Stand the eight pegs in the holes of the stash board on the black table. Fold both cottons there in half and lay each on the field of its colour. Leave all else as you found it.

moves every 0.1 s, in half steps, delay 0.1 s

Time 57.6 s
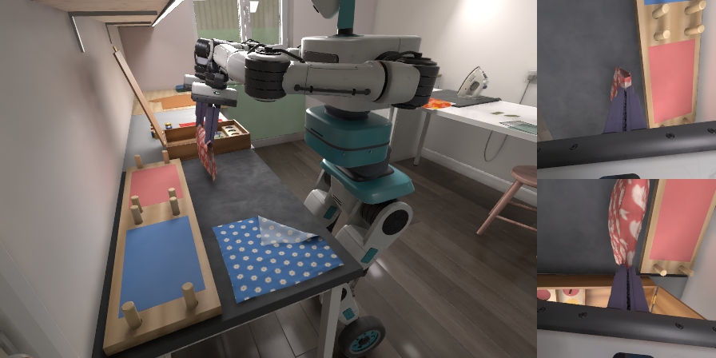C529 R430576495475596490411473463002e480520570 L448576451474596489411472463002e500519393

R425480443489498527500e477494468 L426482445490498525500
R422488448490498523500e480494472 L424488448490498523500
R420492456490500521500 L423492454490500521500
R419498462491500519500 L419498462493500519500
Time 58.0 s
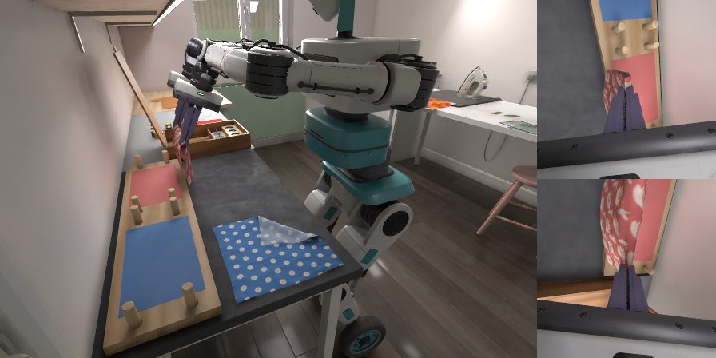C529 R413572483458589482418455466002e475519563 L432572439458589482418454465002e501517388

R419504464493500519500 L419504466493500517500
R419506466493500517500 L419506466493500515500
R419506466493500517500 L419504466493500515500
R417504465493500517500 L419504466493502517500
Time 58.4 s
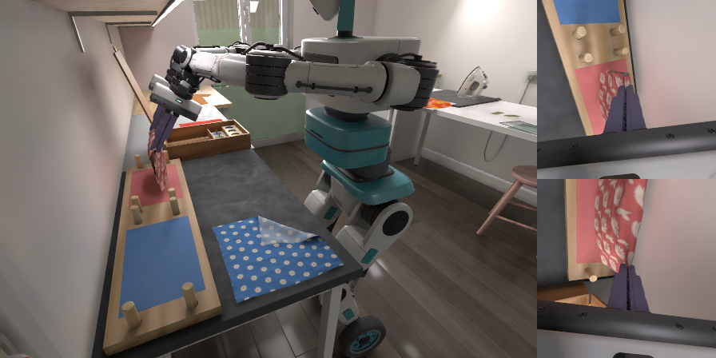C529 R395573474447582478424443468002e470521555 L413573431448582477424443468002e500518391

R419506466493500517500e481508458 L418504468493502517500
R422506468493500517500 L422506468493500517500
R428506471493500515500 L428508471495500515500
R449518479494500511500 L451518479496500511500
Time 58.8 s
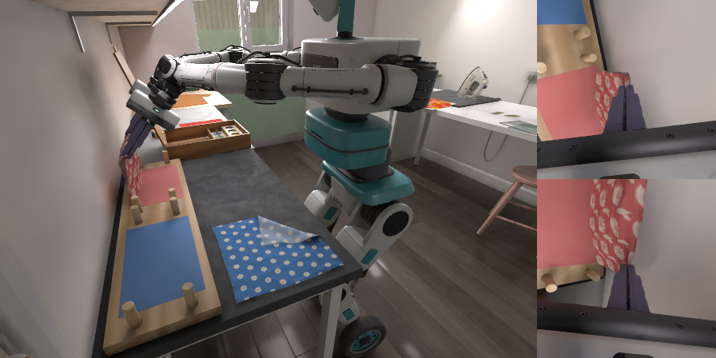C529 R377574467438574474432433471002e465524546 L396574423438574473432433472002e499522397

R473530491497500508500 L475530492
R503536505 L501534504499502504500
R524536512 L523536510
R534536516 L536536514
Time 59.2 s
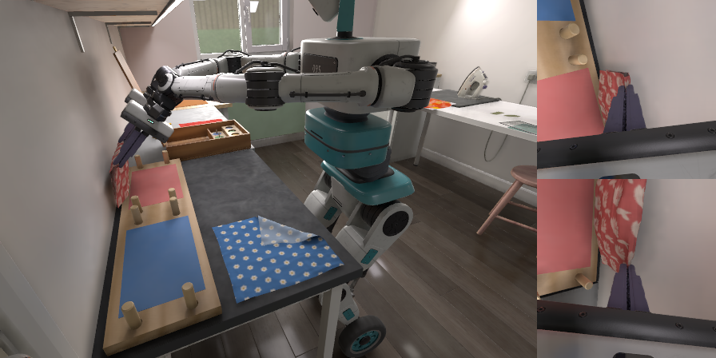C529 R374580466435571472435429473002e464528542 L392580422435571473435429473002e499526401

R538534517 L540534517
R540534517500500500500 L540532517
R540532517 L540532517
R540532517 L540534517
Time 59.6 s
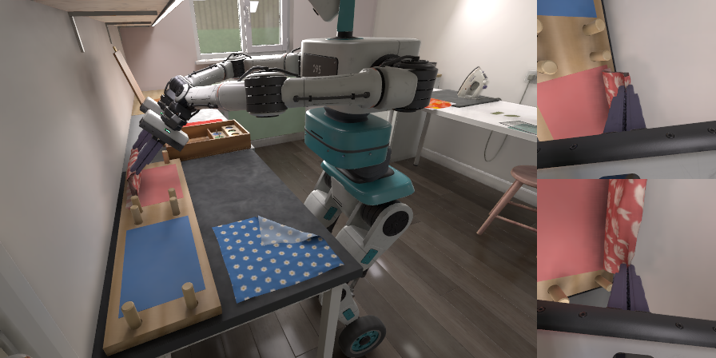C529 R382588469435571472435429473002e467531550 L401587426434570473435429473002e499528394

R538534517e514506527 L537534519
R538534517 L538534517
R538534517 L538534515
R536536516 L538534517
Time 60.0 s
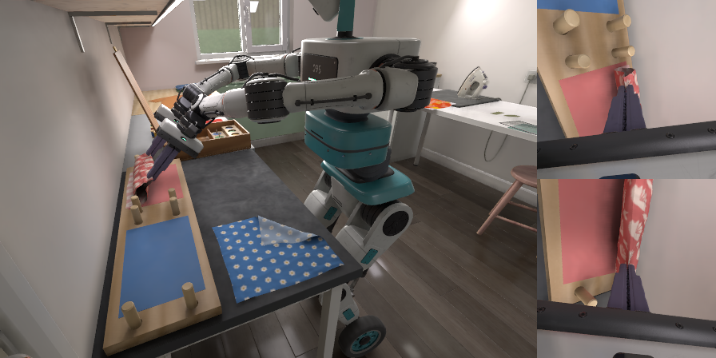C529 R391595473435571472435429473002e470533556 L409595429434570473435429473002e500530391

R536534514 L538536517
R536534516 L536536516
R536534516 L534534514
R530530513 L530530513
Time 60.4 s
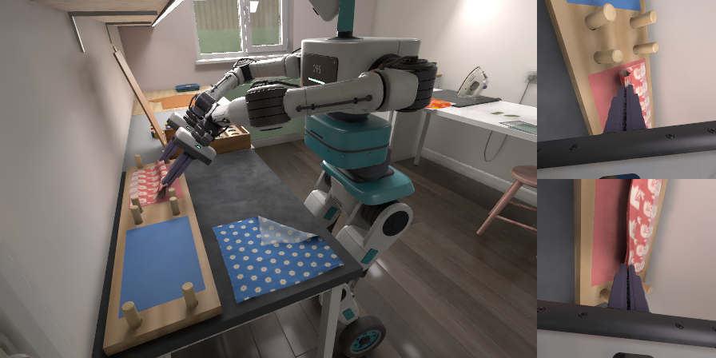C529 R399603476435571472435429473002e473537561 L418603433435570473435429473002e500534390

R525524510 L525524510
R513514506 L515514507
hold
hold
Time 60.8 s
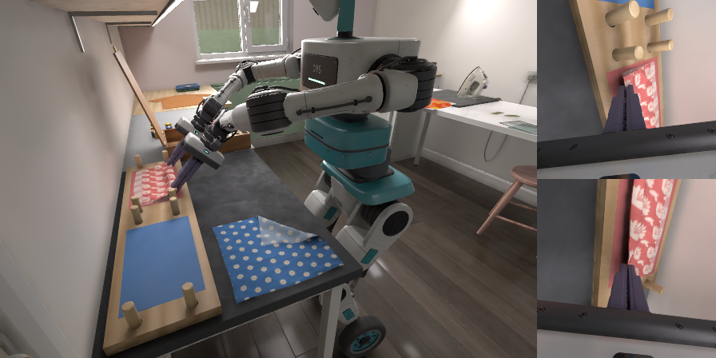C529 R404607478435571472435429473002e476539564 L422607435435570473435429473002e500536390

R500500498
R500500500500500500514 L500500500500500500514
R500500500
hold
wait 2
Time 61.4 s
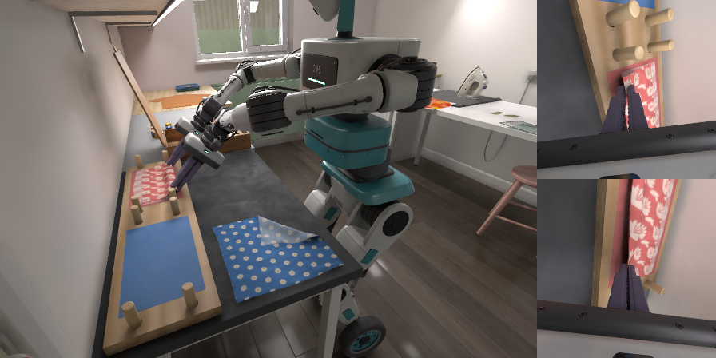C529 R404607478435571472434430473008e476539563 L422607435435571473435429473016e500536390

hold
R502498500 L502498502
R513490504 L513488506
R525480510 L526478513
R532472516 L536472514
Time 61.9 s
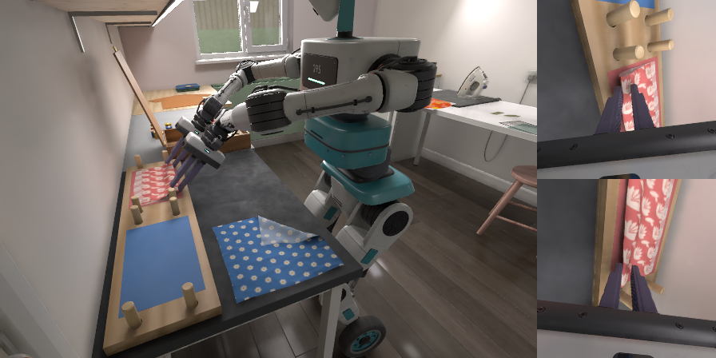C529 R405606478435571472435430473016e476538564 L423606435435571473435429473016e500536390

R538470517502500498500 L542468517503498496500
R545468520503500492500 L549462521506498489500
R551466521507500485500 L559462520507500481534
R558466518510500475500e505464509 L572466508508500475500
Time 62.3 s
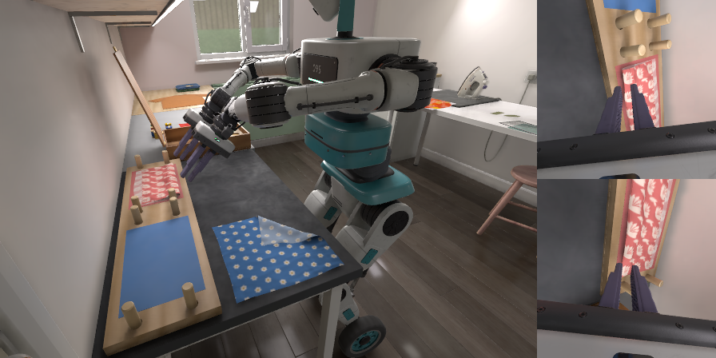C529 R414600482437573473433431472016e481535570 L433599439437574474432432471016e500531388

R565472509513500470534 L579472487511500471500
R574484484513500470500 L573488454511500473500
R579498455513498472500 L566506424510500477500
R576508436513498474500 L562512411507500481500
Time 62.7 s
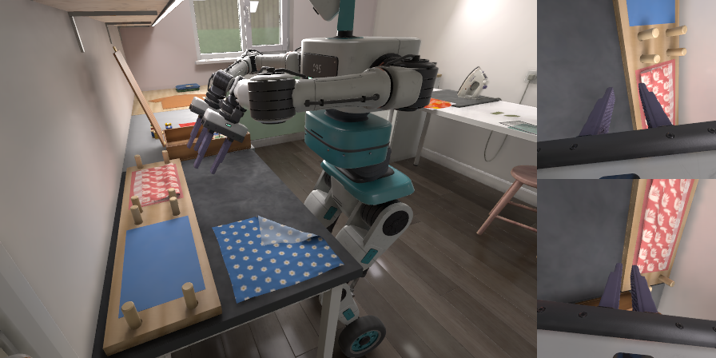C529 R428594483453586480421448467016e479529569 L449593436453586480421449467050e503527378

R573514427510500475500 L562514409507498481500
R572514425510500477500e448492410 L562514411507498481500
R572514425510500477500 L560514411507500481500
R572512425510500477500 L560512411507500483500
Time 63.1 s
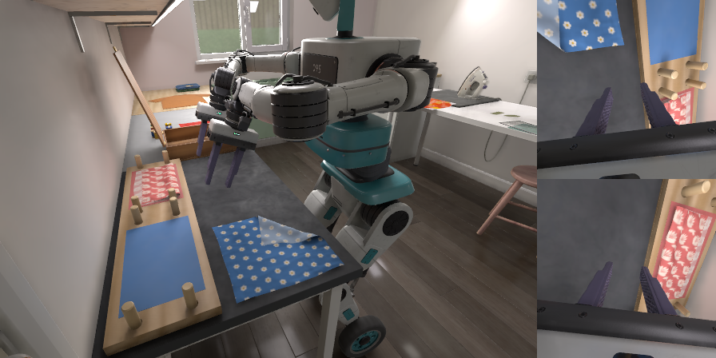C529 R445596468470594487413467463050e468528552 L463595416465593486415462464050e515528356

R573512427508500477500 L562512411507500483500
R571512427508498479500 L562512411505500481500
R571514427508498479500 L560512413505500481500
R566520432508500479500 L557516416507498483500
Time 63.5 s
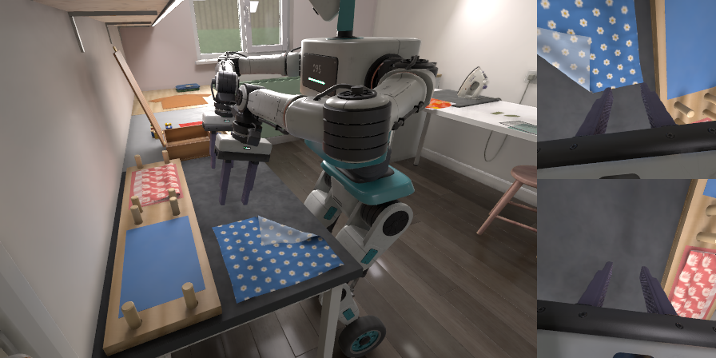C529 R461599451486599494409485461050e461529530 L476598396478597491410476463050e533529339

R559526441507500481500e499512421 L551522426507498485500
R537532462504500489500e503514448 L534532453504500490500
R515532484501500496500 L514536478
R505522497 L503522492498500498500
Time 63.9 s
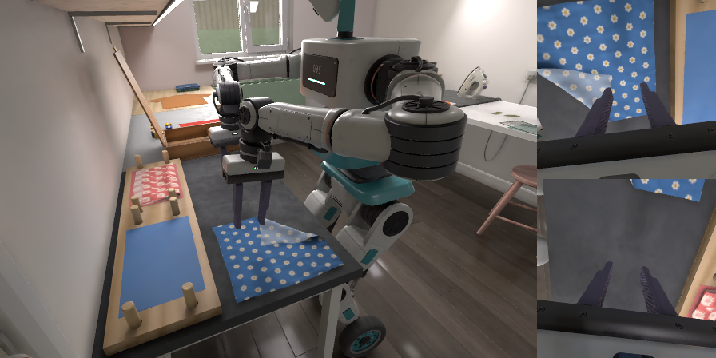C529 R473604439499600500408499460050e460532513 L487603381488599496409487462050e549530331

hold
L500500500
hold
L500502502
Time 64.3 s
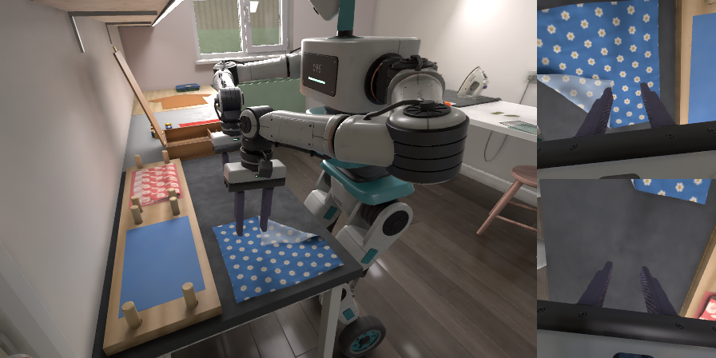C529 R473607438500600500408500460050e461534512 L488606380489599495408488462050e549531331

L500516502
L500532500
L500538500
L500538500
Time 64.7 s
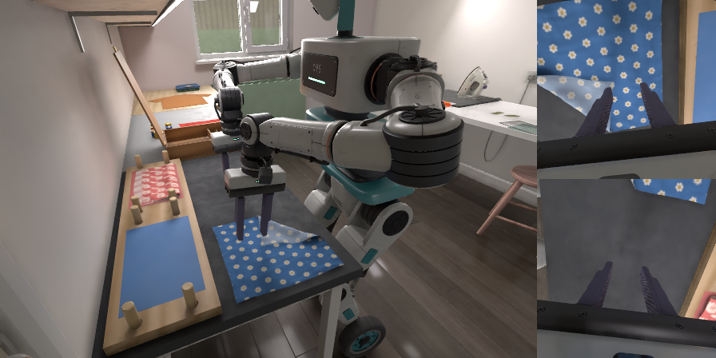C529 R473607438500600500408499460050e461534512 L487611380489599495408488462050e549533331

L500530500
L500518500
L508508514
L514504525
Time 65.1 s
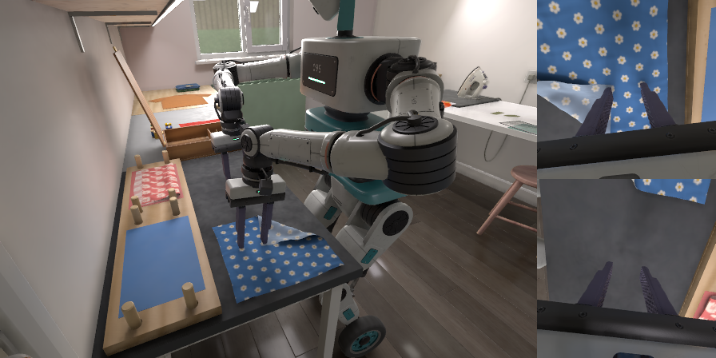C529 R473607438500600500408499460050e461534512 L488616380489599495408488462050e548536332

L521504534e489500504
L524504539e487498504
L524504539
L524504539
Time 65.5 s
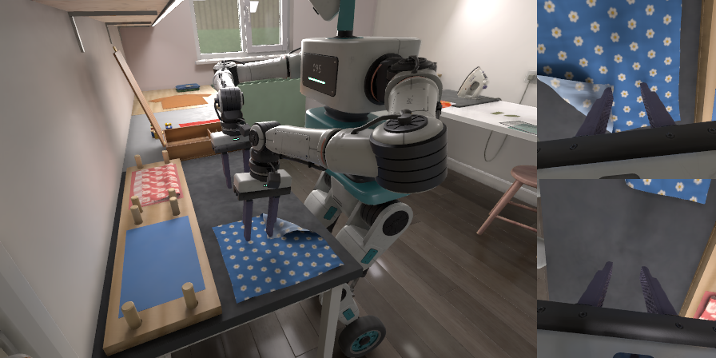C529 R473607438500600500408499460050e461534512 L492616387488599495408487462050e546535333

L524504539
L524502539
L522496536
L519486530
